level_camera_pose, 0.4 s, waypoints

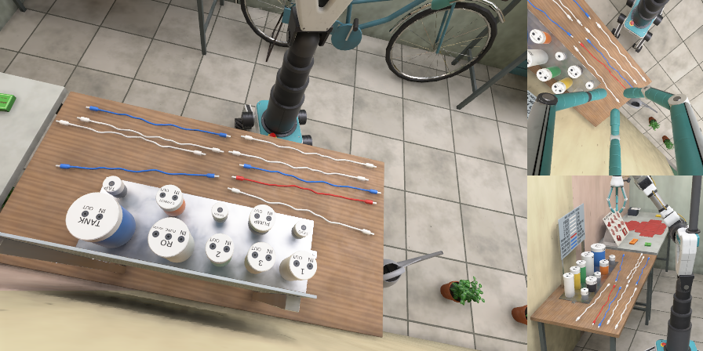R 272 242 404, 0 100 0, 99 -1 13, 30, tips 0 -21 199, 18 11 200, -18 11 200. Base. Camera 909, 12 92 38, 99 -13 0
R568561351500600500599499513030t500500500i500500500m500500500 B500500500

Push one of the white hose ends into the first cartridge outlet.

R569560351500600500599500513030t500501500 B500502500
